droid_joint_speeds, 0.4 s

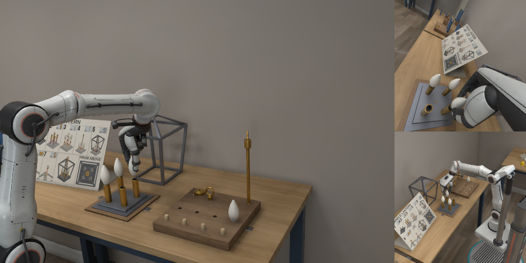R joints -2 8 93 13 84 -108, 575 147 124, 0 -1 -100, 26 97 -1, 16, tips 22 40 176, 22 90 178, 10 64 89, -14 61 80, -31 60 72. Torso joints 377. Base. Camera -231 -965 680, 69 65 -31, 67 -74 -6

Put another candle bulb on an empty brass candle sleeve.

[0.00, 0.01, 0.05, 0.03, -0.05, -0.01, 1.00, 0.000, 0.000, 0.000, 0.000, 0.000, 0.000, 0.000, 0.000, 0.000, 0.000, 0.000, 0.000, 0.000, 0.000, 0.000, 0.000, 0.000, 0.000, 0.000]
